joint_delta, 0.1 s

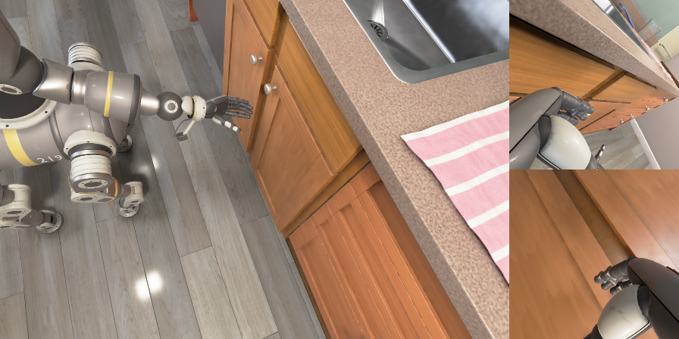R joints 13 -16 9 88 113 -7 120, 596 -186 596, 80 -60 -2, 52 71 -47, 81, tips 13 -10 103, 18 89 104, 3 90 105, -11 90 102, -24 88 86. L joints 26 31 -5 119 89 -62 44, 536 86 853, -29 -95 -14, -92 23 32, 81, tips 13 10 103, 18 -89 104, 3 -89 105, -11 -90 102, -24 -88 86. Torso joints 140. Camera 426 -619 1299, 21 37 -91, 96 -25 12

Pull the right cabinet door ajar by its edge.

R517501487462599474488500 L501501500502500500502500
